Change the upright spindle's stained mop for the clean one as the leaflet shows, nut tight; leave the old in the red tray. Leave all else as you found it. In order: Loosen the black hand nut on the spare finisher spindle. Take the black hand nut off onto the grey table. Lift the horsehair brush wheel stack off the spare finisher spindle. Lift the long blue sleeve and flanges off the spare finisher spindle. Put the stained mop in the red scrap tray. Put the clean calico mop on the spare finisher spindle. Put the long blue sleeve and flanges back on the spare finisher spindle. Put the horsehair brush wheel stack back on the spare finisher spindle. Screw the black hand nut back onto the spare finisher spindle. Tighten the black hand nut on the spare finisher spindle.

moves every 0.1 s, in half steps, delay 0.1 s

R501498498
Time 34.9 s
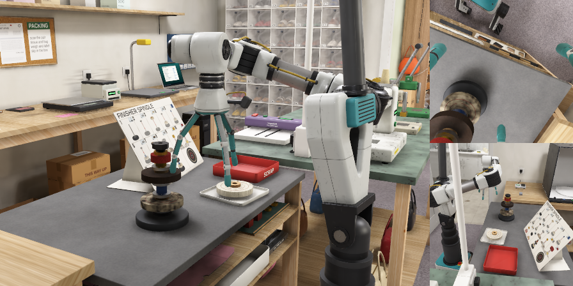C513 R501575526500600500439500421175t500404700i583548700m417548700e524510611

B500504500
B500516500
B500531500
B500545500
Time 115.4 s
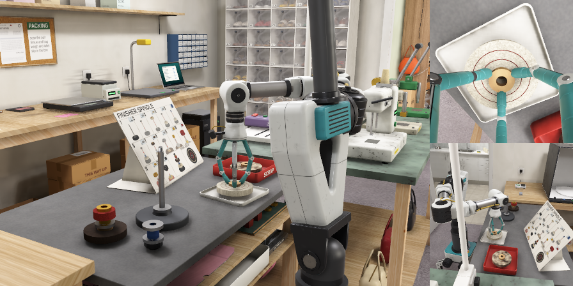C513 R518609616500600500505500600034t500478698i520512699m479512699e603535643

R477370471e472454501
R459360455e442440502
R442362437e416434500
R427376421e393432493
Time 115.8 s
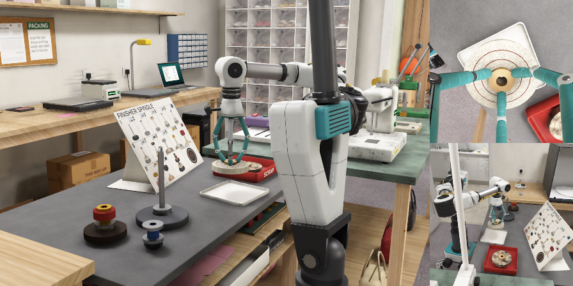C513 R513587610500600500505500600034t500478698i520512699m479512699e593526643

R416388408
R409402401
R403412396
R402416393e372438458
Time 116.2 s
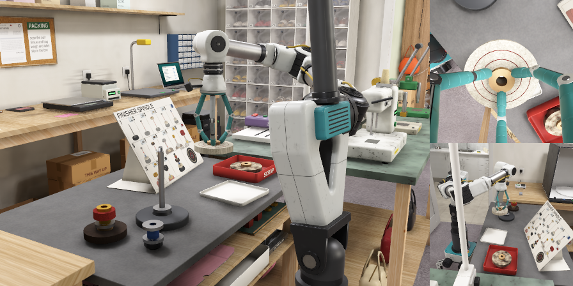C513 R497569595500600500505500600034t500478698i520512699m479512699e570514640

R401420392e374434445
R399422391
R399428391
R401444392
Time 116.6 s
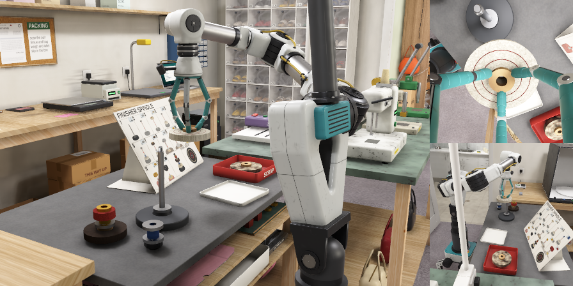C513 R480556577501600500505500600034t500478698i520512699m479512699e548503629

R409462401
R430492423
R454516448e455502470
R477522473e481504489
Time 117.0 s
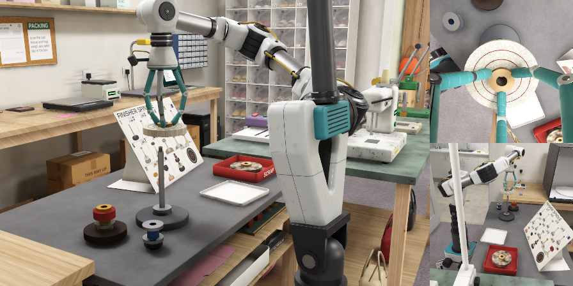C513 R466553562501600500505500600034t500478698i520512699m479512699e533499618

hold
hold
hold
hold
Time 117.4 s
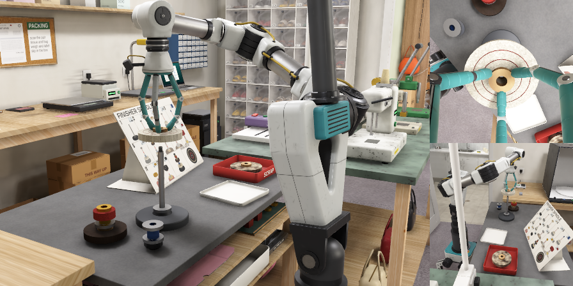C513 R465555561500600500506500600034t500478698i520512699m479512699e532499618

R500512497
R501526496
R501546496
R500562497
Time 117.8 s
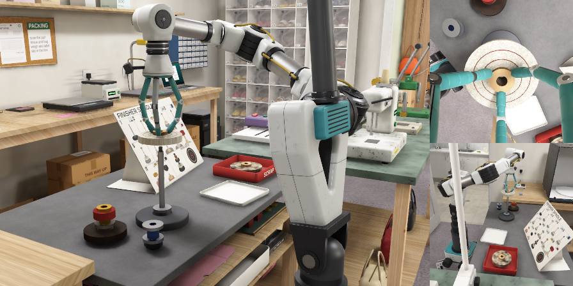C513 R465559561500600500505500600033t500478698i520512699m479512699e531501618

R500580497
R500594497
R500610497t500514496m521487492
R500618497e491558518
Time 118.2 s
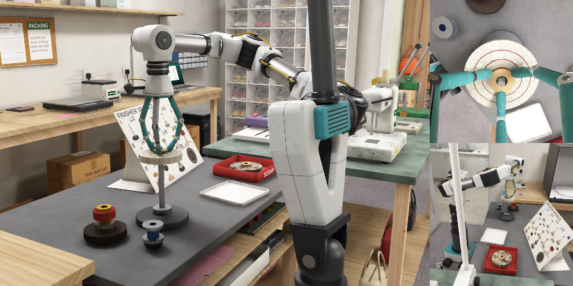C513 R465575561500600500505500600033t500478698i520511699m479511699e530509621

R502616497e496556519
R501606496e493548512
R501590496
R501576496
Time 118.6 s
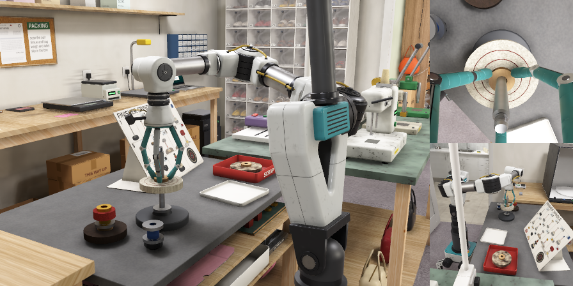C513 R465594561501600500506500600033t500478698i520512699m479511699e528517623

R501560496
R501544498
R500522497
R501508498
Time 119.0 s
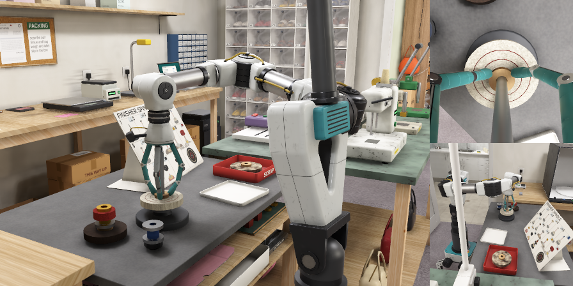C513 R465603561500600500506500600033t500478698i520512699m479511699e527522624

Ri480489493m521489492
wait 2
R500500497t500507498i490494497m511494497
Rt500499500i499500500m500499500
Ri501501500m499500500
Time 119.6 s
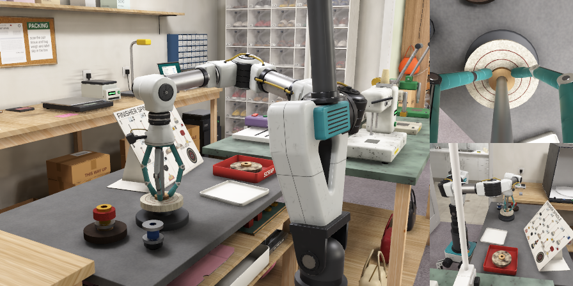C513 R465603561500600500506500600034t500477698i520512699m479512699e527522624

Rt500499500i501501500m499501500
Rt500499500i502501500m499501500
Rt500498500i502501500m498501500
Rt500492500i508504500m493505500
Rt500492501i509505501m492506501
Ri509506501m492506501
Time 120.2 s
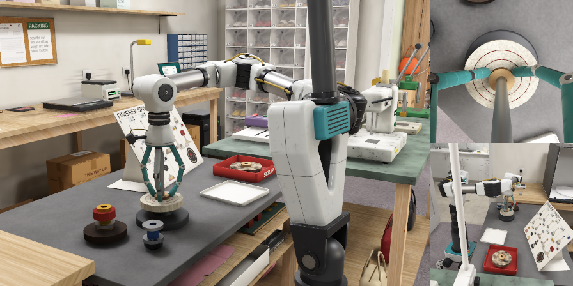C513 R465603561500600500506500600046t500470699i525514698m474514698e527522624

Ri507504501m494504501
Rt500498500i505503501m495503501
hold
Rt500501500i501501500m499500500
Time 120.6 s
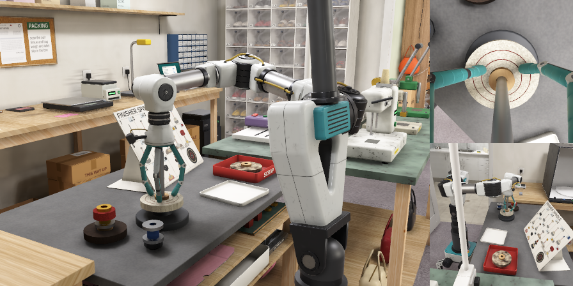C513 R465603561500600500505500600058t500466699i532518699m469518699e527522624

Rt500508499i492495499m509495499
Rt500514497i483490496m517490496
Rt500515496i478488495m522487495
Rt500492502i505503502m494503502
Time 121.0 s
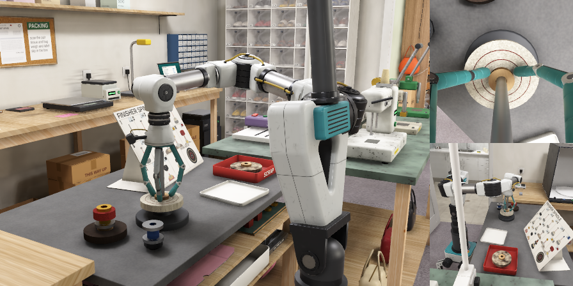C513 R465603561500600500505500600035t500477697i521512697m479512697e527522624

Rt500488503i510506503m490506503
R501494496t500490503i509505503m491505503
R501476498t500490501i511506502m489506502
R501450498t500489500i512507501m488507501
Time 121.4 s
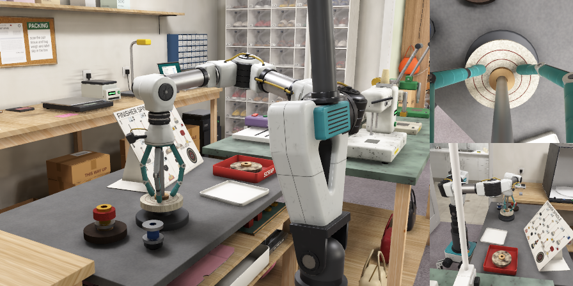C513 R465602561500600500505500600058t500464700i531518700m469518701e527522624

R500410497t500495499i506503499m494504499
R501378496t500500499i500500499m500500499
R500356497t500503500i496498499m503498499
R502350497t500502500e517426483
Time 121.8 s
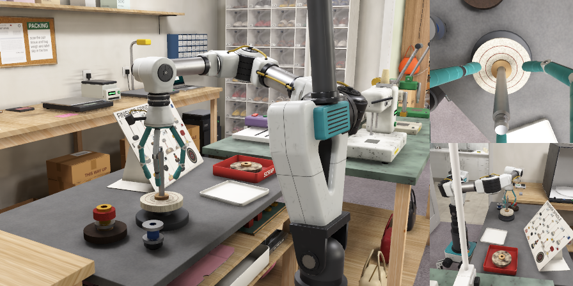C513 R465584561500600500506500600069t500460699i536520700m464521700e529513623

R501362496e514432481
R501384488m501499500
R499422467
R499458437
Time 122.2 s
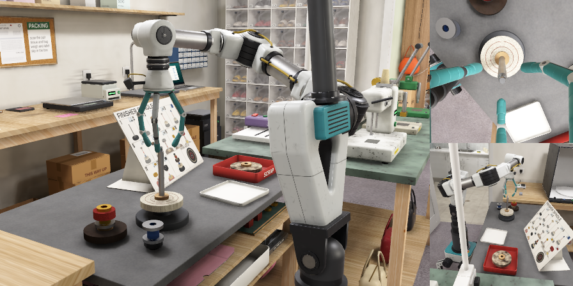C513 R465563560500600500506500600066t500461699i534520699m466520700e531503619

R498494402
R497520373
R496544360
R498564362
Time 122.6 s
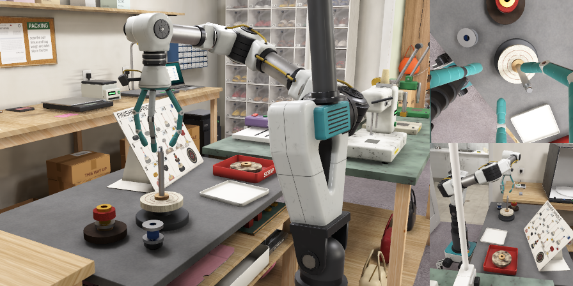C513 R465565541501600500505500600066t500461699i534520699m466520700e521501609

R497590379e435526440
R499612400e443540453
R501628428e453550470
R501632451
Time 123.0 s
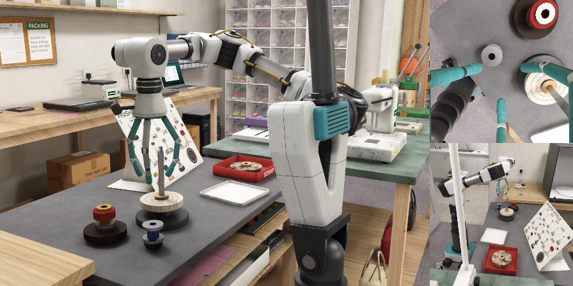C513 R464583523501600501506499600066t500461699i534520699m466520700e510507598

R501614471
R502590484499500502500
R500554493
hold
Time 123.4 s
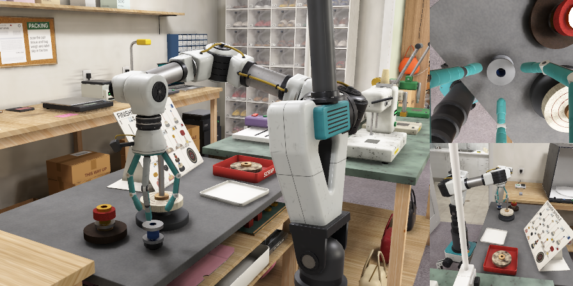C513 R464600520500600500506500600066t500461699i534520699m466520700e506514597

hold
R501500498
hold
hold
hold
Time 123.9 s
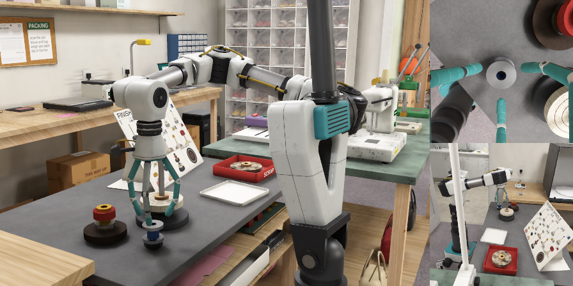C513 R464601520500600500506500600066t500461699i534520699m466520700e506515597

R501516498
R501536498
R501558498
R500566497
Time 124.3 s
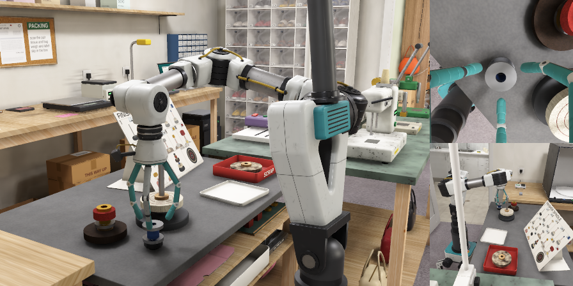C513 R464606520500600500506500600066t500461699i534520699m466520700e505518597

R501562496
R501548496
R500530497
hold
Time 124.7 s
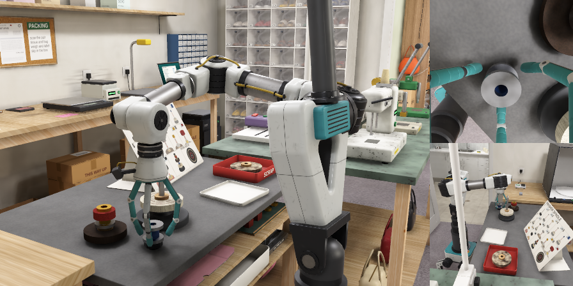C513 R464615520500600500506500600066t500461699i534520699m466520700e503523597

hold
hold
R502498497
hold
Rt500506500i495497500m505497500
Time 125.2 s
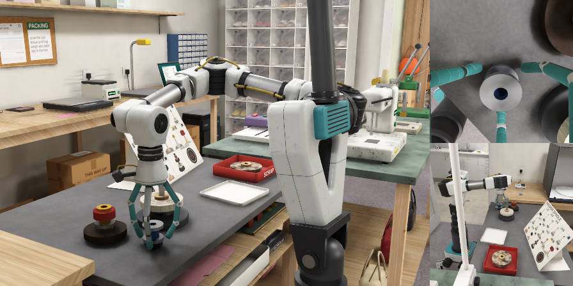C513 R464616520500600500506500600066t500461699i534520699m466520700e503523597

Rt500511500i490494500m510495500
Rt500512500i490494500m510494500
Rt500505499i494496499m507496499
Rt500510497i486492496m514492496
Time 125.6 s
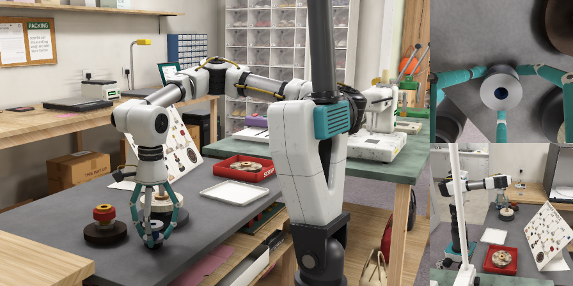C513 R464616520500600500506500600048t500470700i527516700m473515700e503523597

Rt500517495i477487492m523487492
Rt500519495i475486492m524486492
hold
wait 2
R500470497
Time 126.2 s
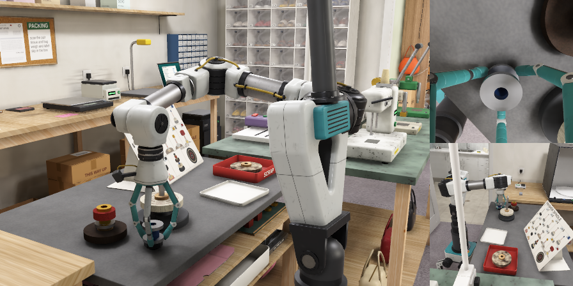C513 R464616520500600500506500600045t500472699i525515699m475515699e503523597

R501438498
R500396503
R502368507e527432510
R501348516
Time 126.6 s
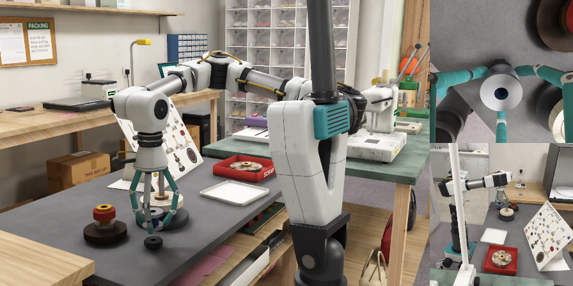C513 R464602521500600500506500600045t500472699i525515699m475515699e506516598

R501342526
R501346546
R503358567
R504380595
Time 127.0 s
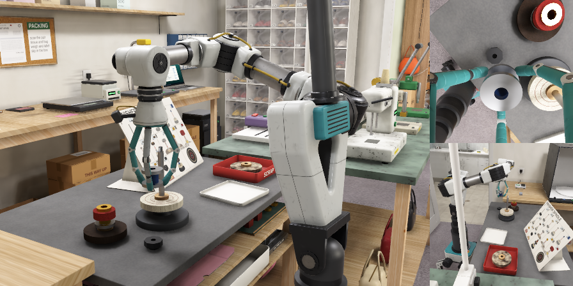C513 R464576528500600500506500600045t500472699i525515699m475515699e514504602

R505406618
R505434635e574492572
R503458637e575498570
R503480617e562506558
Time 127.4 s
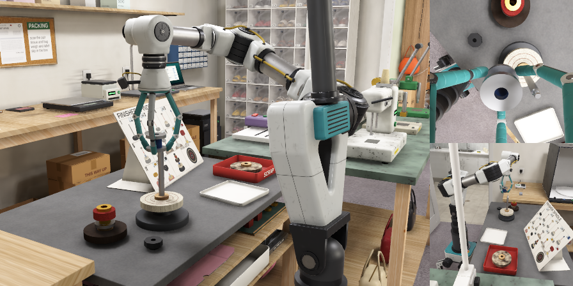C513 R465563550500600499506501600045t500472699i525515699m475515699e526502614

R504494585e540512540
R503500547
R499500519
hold
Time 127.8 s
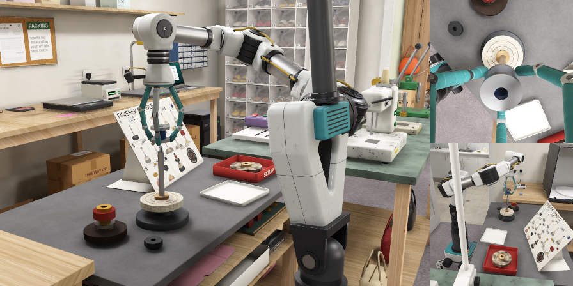C513 R465563561500600499506501600045t500472699i525515699m475515699e532503619

hold
hold
Rt500517495i477486492m524487492
R502504497
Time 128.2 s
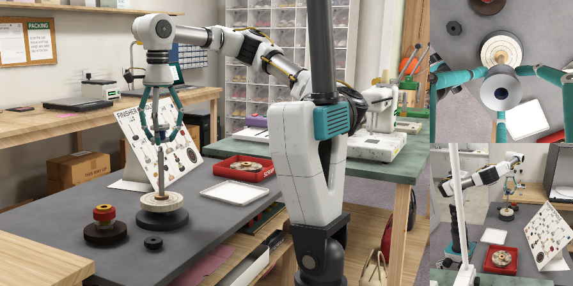C513 R465563562500600500506500600045t500472699i525515699m475515699e531503619

R501518496
R501536496
R500554497
R501574498
